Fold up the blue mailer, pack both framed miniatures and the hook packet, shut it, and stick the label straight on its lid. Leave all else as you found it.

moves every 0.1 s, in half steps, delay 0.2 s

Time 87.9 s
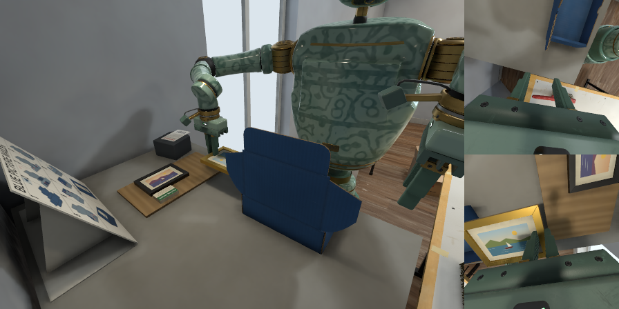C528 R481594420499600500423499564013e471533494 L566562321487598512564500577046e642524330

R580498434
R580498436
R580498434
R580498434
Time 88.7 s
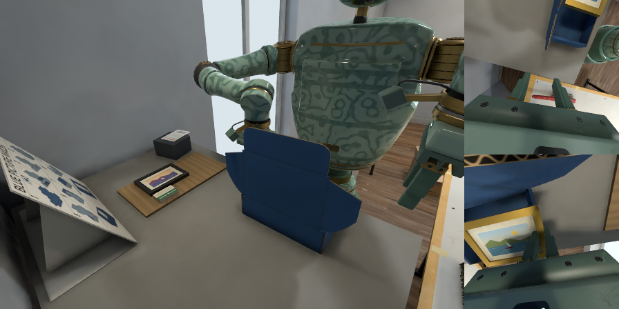C528 R514594392499600501423499564013e477534454 L566562321487598512564500577046e642524330

R507508476
hold
R500498500
hold
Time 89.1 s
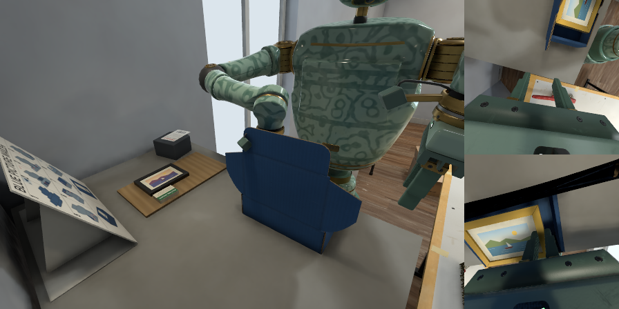C528 R521596382500600500423500564013e482535443 L566562321487598512564500577046e642524330

R500500500
R500512500
R500526502
R500542502
R500552500
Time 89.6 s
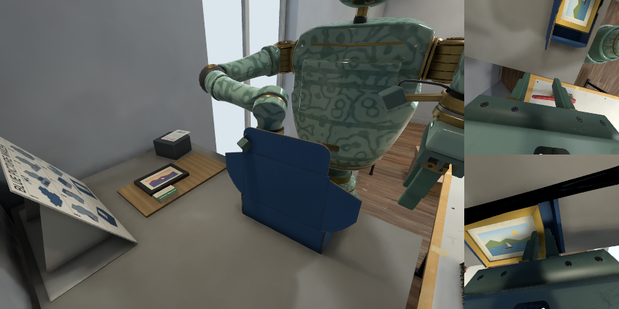C528 R521597381500600500423500564013e483536443 L566562321486598512564500577046e642524330

R502558500
R502556500
R500542500
R500526502
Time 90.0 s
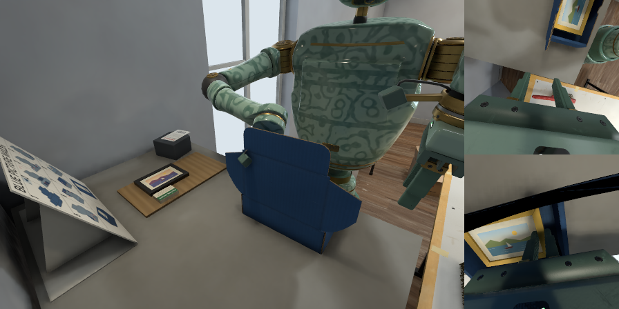C528 R521607381500600500423500564013e484543443 L566562321486598512564500577046e642524330

R500516502
R500510502500498500517
R502504500
hold
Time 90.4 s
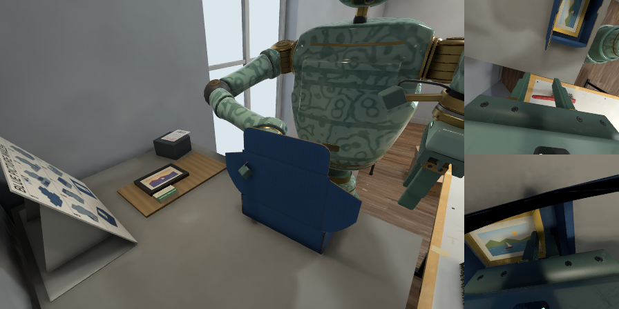C528 R520616381500600500423500564013e485548444 L566562321486598512564500577046e642524330

hold
hold
hold
R500478502
R500452502
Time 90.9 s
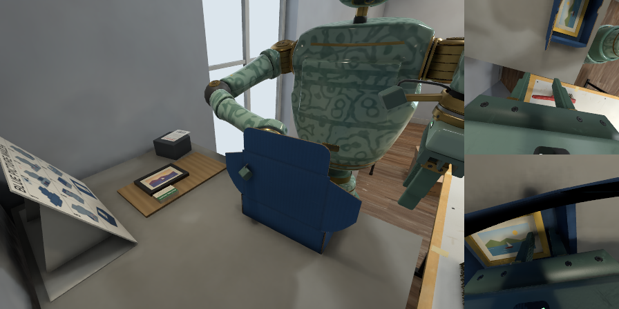C528 R521616381500600500423500563030e485548443 L566562321486598512564500577046e642524330

R498424502
R494410506
R479424523500490500500
R461450541500476500503
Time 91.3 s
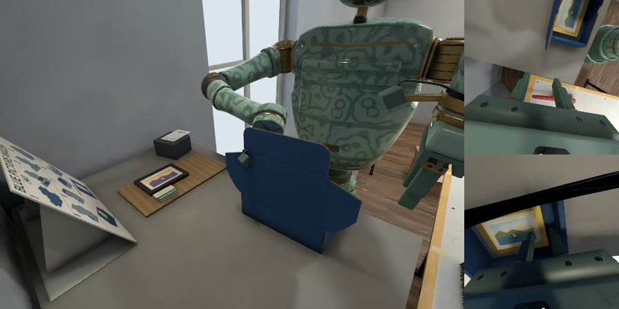C528 R520604382500600500423500563030e484542444 L566562321486598512564500577046e642524330

R448474558502468500500e468496567
R440488566502466500500
R436494570502464500500
R436494570500462500500
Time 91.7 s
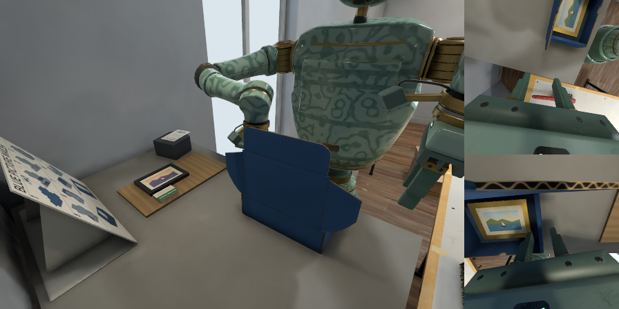C528 R513594389500600499414500551033e477535453 L566562321486598512564500577046e642524330

R436496570502464500500
R434496568502464500503
R436498560500464500500
R435502552500464500500
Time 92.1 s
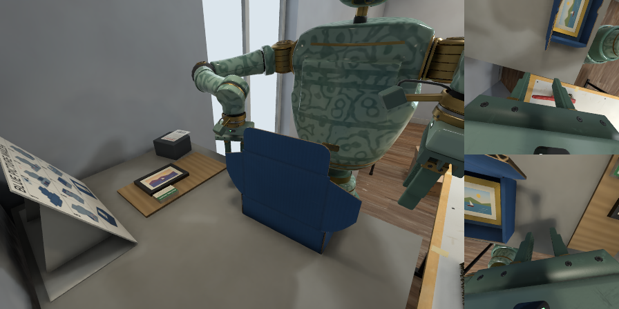C528 R497593406500600500402500522033e472536473 L566562321486598512564500577046e642524330

R435504542502464502500
R435506534502464502500
R435508528500464500500
R437510528500464500500
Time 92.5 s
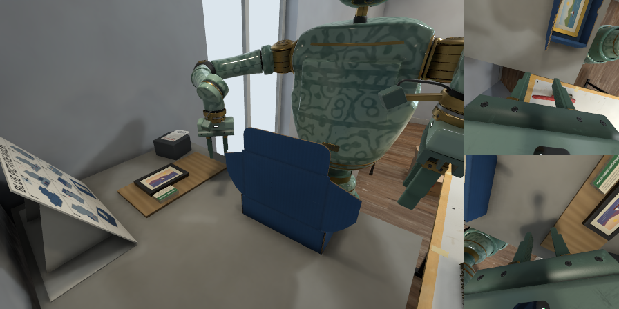C528 R482594417500600500400500494036e471536488 L566562321486598512564500577046e642524330

R437508530500464502500
R435508530500464502500
R437508528500464500500
R435508526500464500500
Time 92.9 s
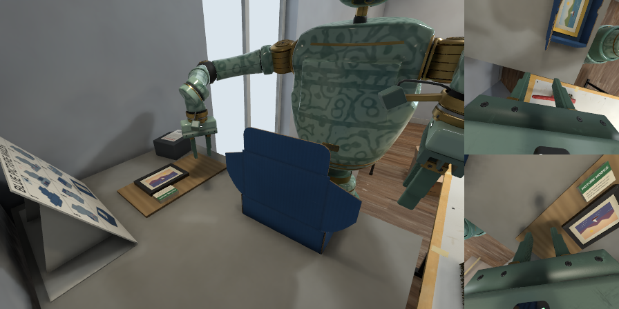C528 R469595422500600500405500470036e472537495 L566562321486598512564500577046e642524330

R437508528500464502500
R435508528500464502500
R437510528500464502500
R443514526500464502500
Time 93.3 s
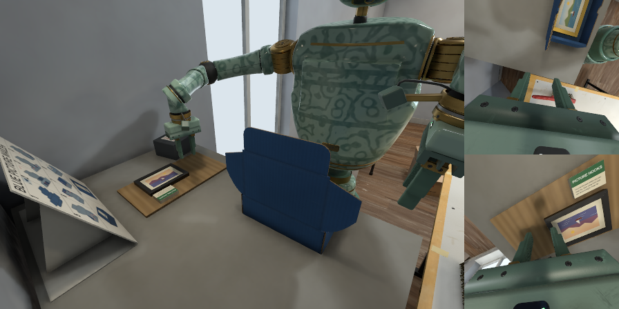C528 R455598428501600500417500445036e473538499 L566562321486598512564500577046e642524330

R462524517500478502500
R482532509500492500500
R494522502
R500508500500498502500
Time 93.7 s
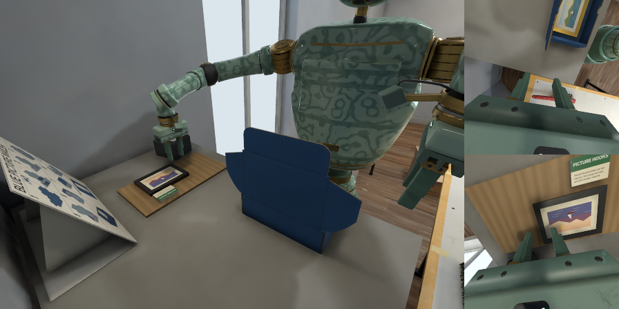C528 R443601433500600500432500427036e473540499 L566562321486598512564500577046e642524330

hold
hold
R500518504
R500536504
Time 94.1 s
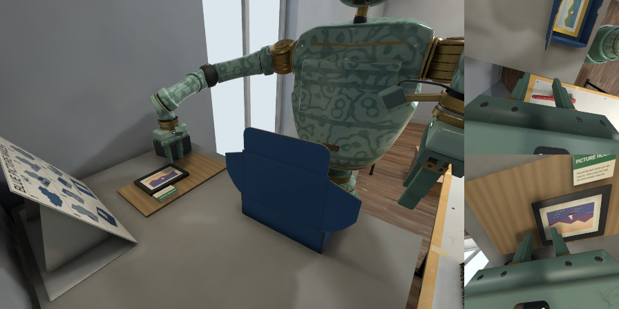C528 R442605433500600500433500425036e473541499 L566562321486598512564500577046e642524330

R502542504
R502538504
R502528504
R500518502
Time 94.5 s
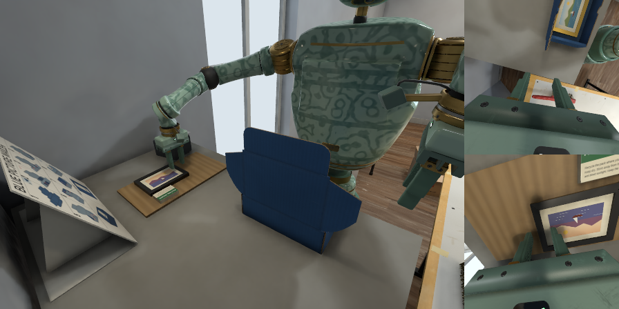C528 R442612434500600500433500425036e474543498 L566562321486598512564500577046e642524330

hold
hold
hold
R502504500500500500464
hold
